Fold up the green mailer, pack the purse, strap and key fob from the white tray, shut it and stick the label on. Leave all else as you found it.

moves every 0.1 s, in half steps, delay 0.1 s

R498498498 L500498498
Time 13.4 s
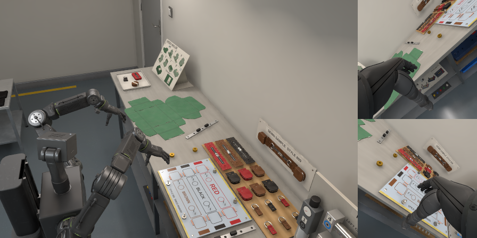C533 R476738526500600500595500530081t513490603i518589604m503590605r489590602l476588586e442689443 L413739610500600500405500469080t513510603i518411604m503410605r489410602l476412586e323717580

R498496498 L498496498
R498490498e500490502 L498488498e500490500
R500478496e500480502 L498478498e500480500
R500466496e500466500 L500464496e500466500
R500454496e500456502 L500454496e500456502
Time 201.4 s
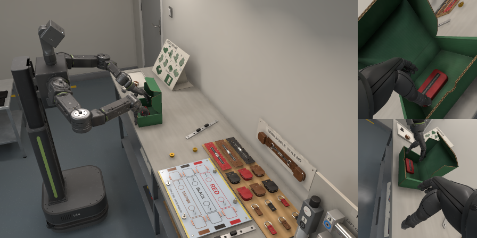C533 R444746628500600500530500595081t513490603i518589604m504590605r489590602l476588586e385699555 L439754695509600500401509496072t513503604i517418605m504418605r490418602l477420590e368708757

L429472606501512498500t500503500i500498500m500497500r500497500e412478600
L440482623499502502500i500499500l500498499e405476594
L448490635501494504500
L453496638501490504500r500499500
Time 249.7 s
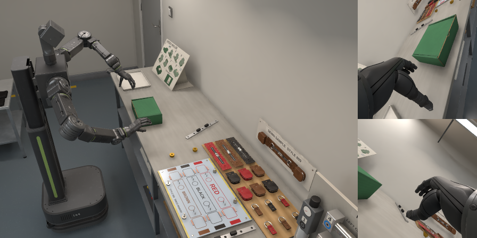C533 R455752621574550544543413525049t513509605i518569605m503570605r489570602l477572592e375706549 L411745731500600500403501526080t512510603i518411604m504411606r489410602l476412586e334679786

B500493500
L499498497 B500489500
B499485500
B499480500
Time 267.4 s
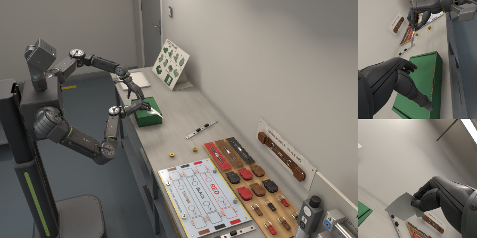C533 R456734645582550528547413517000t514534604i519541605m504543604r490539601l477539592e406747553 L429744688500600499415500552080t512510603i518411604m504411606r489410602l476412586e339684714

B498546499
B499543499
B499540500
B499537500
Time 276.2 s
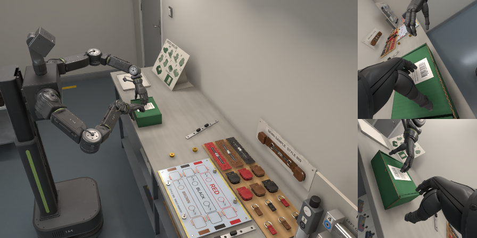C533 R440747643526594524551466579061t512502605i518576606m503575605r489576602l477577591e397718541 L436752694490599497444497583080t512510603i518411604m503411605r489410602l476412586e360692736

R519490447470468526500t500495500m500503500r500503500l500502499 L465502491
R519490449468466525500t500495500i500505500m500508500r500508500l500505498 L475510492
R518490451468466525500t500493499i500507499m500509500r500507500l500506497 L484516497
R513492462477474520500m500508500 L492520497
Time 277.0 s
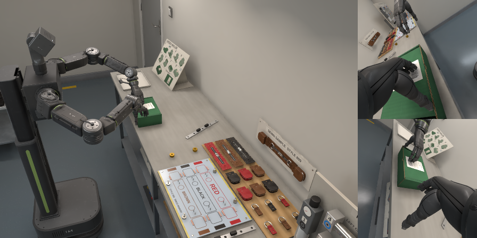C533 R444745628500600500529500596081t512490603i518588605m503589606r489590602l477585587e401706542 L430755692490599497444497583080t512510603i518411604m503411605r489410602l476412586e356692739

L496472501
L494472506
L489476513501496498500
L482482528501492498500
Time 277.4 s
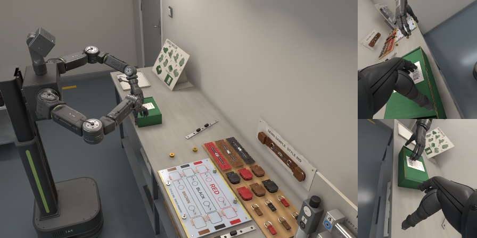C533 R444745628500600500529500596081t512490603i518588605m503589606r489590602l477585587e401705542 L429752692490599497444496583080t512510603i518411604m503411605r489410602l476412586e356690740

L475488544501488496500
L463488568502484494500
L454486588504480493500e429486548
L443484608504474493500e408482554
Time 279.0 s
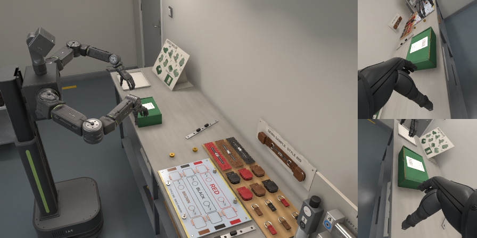C533 R444745628500600500529500596081t512490603i518588605m503589606r489590602l477585587e401705542 L410745730500600500420500560080t512510603i518411604m503411605r489410602l476412586e321687757

hold
hold
hold
R496498501
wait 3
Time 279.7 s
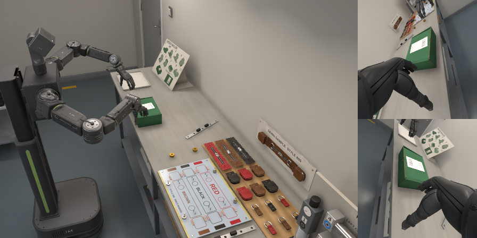C533 R444745629500600500529500596081t512490603i518588605m503589606r489590602l477585587e401705542 L410745730500600500420500560080t512510603i518411604m503411605r489410602l476412586e321687757

hold
hold
hold
hold
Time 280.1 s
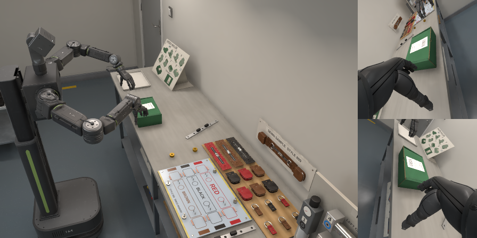C533 R444745629500600500529500596081t512490603i518588605m503589606r489590602l477585587e401705542 L410745730500600500420500560080t512510603i518411604m503411605r489410602l476412586e321687757

hold
hold
hold
hold
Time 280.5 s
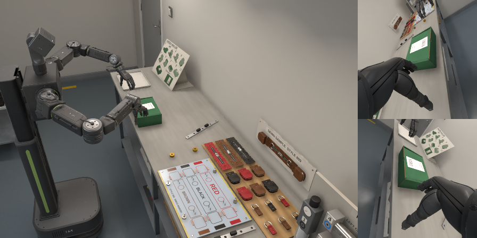C533 R444745629500600500529500596081t512490603i518588605m503589606r489590602l477585587e401705542 L410745730500600500420500560080t512510603i518411604m503411605r489410602l476412586e321687757

done
